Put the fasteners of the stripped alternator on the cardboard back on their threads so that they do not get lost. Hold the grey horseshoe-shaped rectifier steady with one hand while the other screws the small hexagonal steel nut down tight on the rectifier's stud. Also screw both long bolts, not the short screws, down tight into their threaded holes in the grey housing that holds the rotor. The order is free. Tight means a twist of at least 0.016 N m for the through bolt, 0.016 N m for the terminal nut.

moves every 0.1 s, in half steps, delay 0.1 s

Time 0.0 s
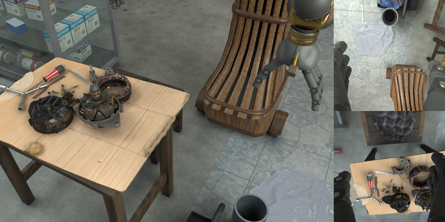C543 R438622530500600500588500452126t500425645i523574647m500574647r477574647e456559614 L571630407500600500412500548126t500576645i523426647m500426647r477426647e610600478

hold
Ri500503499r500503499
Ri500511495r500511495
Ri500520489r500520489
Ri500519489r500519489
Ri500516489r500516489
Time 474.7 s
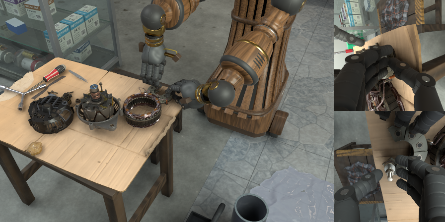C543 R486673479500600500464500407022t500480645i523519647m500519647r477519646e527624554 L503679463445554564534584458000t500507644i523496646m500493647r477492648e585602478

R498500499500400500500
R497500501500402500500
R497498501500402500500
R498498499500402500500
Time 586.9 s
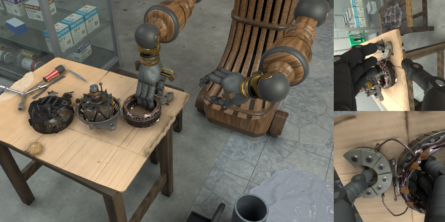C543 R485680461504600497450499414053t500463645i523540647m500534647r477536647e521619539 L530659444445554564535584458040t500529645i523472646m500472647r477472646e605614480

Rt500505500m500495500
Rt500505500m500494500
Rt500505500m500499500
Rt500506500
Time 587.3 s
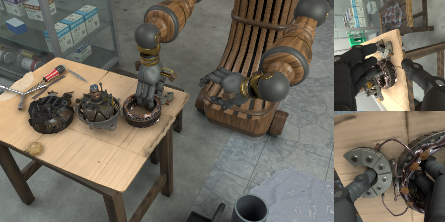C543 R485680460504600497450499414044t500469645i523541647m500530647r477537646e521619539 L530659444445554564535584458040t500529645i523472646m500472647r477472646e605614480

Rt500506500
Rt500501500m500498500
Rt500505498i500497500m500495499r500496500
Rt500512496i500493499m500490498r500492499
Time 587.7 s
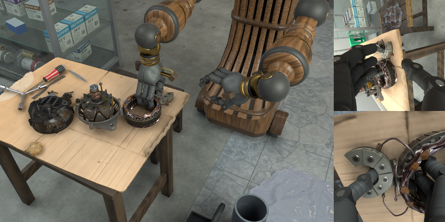C543 R485680461504600497450499414041t500472645i523541647m500531647r477537646e521619539 L530659444445554564535584458040t500529645i523472646m500472647r477472646e605614480

Rt500519493i500488499m500487497r500488499
Rt500519493m500487496r500488498
Rt500519493i500488498m500485496r500487498
hold
Rt500519493m500486497
hold
Ri500490499
hold
hold
hold
hold
hold
hold
hold
hold
hold
hold
hold
hold
hold
hold
hold
hold
Rt500519494
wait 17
R496498510502492501500
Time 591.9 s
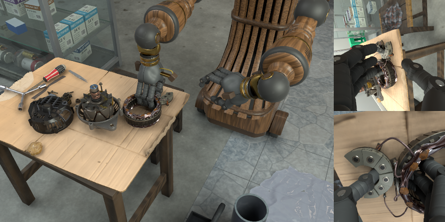C543 R485680460504600497450499414036t500475644i523537646m500529647r477534646e521619539 L530659444445554564535584458040t500529645i523472646m500472647r477472646e605614480

R490498517502484501500
R484498523501478503500i500489499
R480498528501472503500
R478498529502470504500i500489498
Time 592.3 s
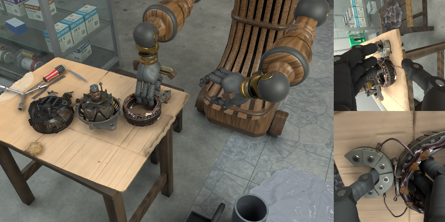C543 R483680463504600497459499409036t500475644i523537646m500529647r477534646e520620541 L530659444445554564535584458040t500529645i523472646m500472647r477472646e605614480

R476498527502470504500
R473498528502470504500
R473498528502470504500
R472498527501470503500i500489499
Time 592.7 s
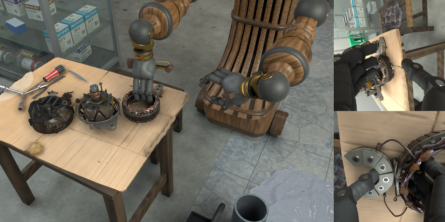C543 R478680469502600499481499402036t500475644i523537646m500529647r477534646e517621545 L530659444445554564535584458040t500529645i523472646m500472647r477472646e605614480

R469498528500472504500
R469498528500472504500r500487497
R467500527501474503500t500518494
R465500526502474501500
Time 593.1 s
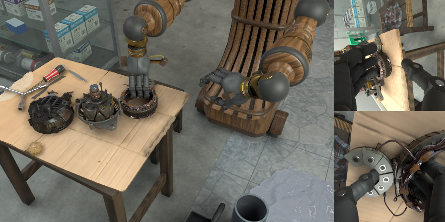C543 R472680474501600499502499400036t500476644i523538646m500529647r477534646e513622550 L530659444445554564535584458040t500529645i523472646m500472647r477472646e605614480

R464498525501474503500
R462498524501478503500
R463500522501480503500
R460500523501482503500
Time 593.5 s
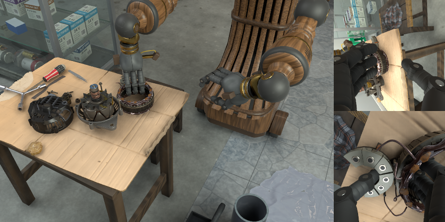C543 R465680479501600499521499402036t500476644i523538646m500529647r477534646e508622554 L530659444445554564535584458040t500529645i523472646m500472647r477472646e605614480

R461498521502484501500
R460498520502484501500
R462500516499484502500
R460500515499486502500
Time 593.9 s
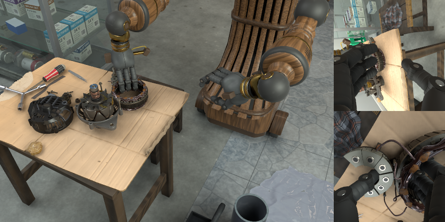C543 R457680483501600500533500406036t500475645i523537646m500529647r477534646e502621557 L530659444445554564535584458040t500529645i523472646m500472647r477472646e605614480

R458498514501486503500
R458500514501488503500
R459500513499490502500
R459498510499490502500
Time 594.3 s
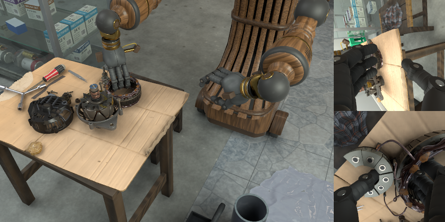C543 R450680486500600500543500410036t500475645i523537646m500529647r477534646e496619558 L530659444445554564535584458040t500529645i523472646m500472647r477472646e605614480

R457498509501490503500
R464500506499492502500
R469498504499494502500
R480498502
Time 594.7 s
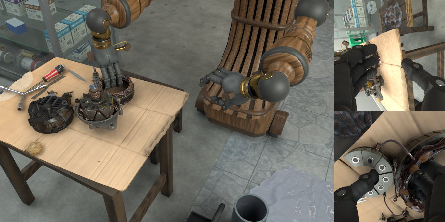C543 R442680488501600500550499413036t500475645i523537646m500529647r477534646e490617558 L530659444445554564535584458040t500529645i523472646m500472647r477472646e605614480

Ri500490499
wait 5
Rt500514496i500493500m500489498r500490498
Rt500505499i500497500m500496500r500496500
Rt500499500i500501500m500501500r500501500
Rt500498500i500502500m500502500r500502500
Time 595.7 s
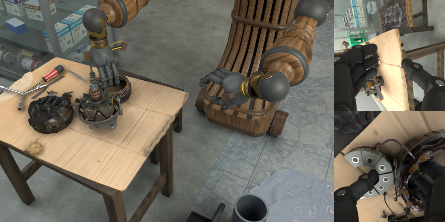C543 R440680488501600500551499414037t500475645i523537646m500529647r477535647e489616558 L530659444445554564535584458040t500529645i523472646m500472647r477472646e605614480

R497500501t500497500i500503500m500503500r500503500
Rt500496500i500504500m500504500r500503500
Rt500486500i500509500m500509500r500509500
Ri500506500r500510500
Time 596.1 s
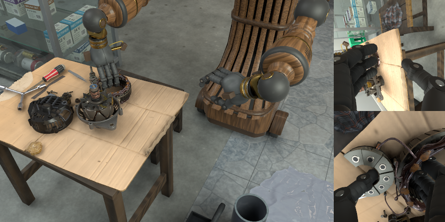C543 R439680488500600499551500414045t500471645i523541646m500533647r477539647e489616558 L530659444445554564535584458040t500529645i523472646m500472647r477472646e605614480

Ri500501500m500505499r500505500
Ri500497500r500498500
R500496500t500497500i500494500r500494500
R500484500i500496500
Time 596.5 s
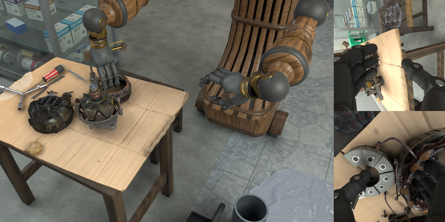C543 R439680488500600499551500414062t500460645i523544647m500540646r477545647e489616558 L530659444445554564535584458040t500529645i523472646m500472647r477472646e605614480

R500468500
R502454501i500499500
R502446501r500499500
R501442503
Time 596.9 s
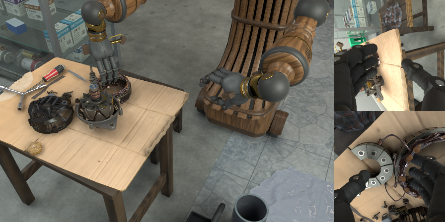C543 R439672488500600499551499414063t500459645i523541647m500540646r477541647e488616559 L530659444445554564535584458040t500529645i523472646m500472647r477472646e605614480

R500442507499500502500t500495500i500504500m500505500r500504500
R503444530492500505500t500487500i500512500m500513500r500512500
R505444553487498506500i500512500r500512500
R507446565483498508500
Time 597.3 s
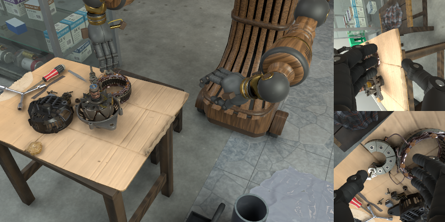C543 R440659493497600495551497414078t500452645i523548647m500548647r477548647e485615566 L530659444445554564535584458040t500529645i523472646m500472647r477472646e605614480

R506450567482500510500
R507458558484500507500
R507468542488498504500
R504482521
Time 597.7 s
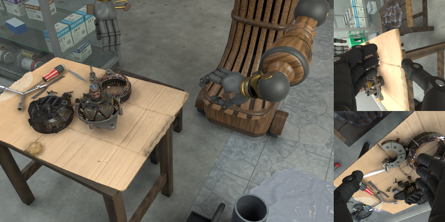C543 R441649506490598483552490415088t500446645i523553647m500552646r477553647e478609592 L530659444445554564535584458040t500529645i523472646m500472647r477472646e605614480

R500494507
hold
R500500500
hold
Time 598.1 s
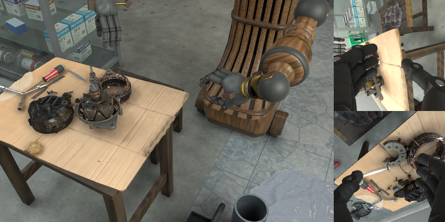C543 R441648507490598482553489416089t500446645i523553647m500552646r477553647e475605598 L530659444445554564535584458040t500529645i523472646m500472647r477472646e605614480

hold
hold
hold
hold
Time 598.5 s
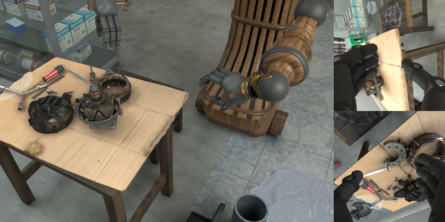C543 R441648507490598482552489416089t500446645i523553647m500552646r477553647e475605598 L530659444445554564535584458040t500529645i523472646m500472647r477472646e605614480

hold
hold
hold
hold
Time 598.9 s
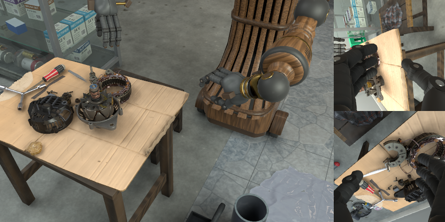C543 R441648507490598482552489416089t500446645i523553647m500552646r477553647e475605598 L530659444445554564535584458040t500529645i523472646m500472647r477472646e605614480

done
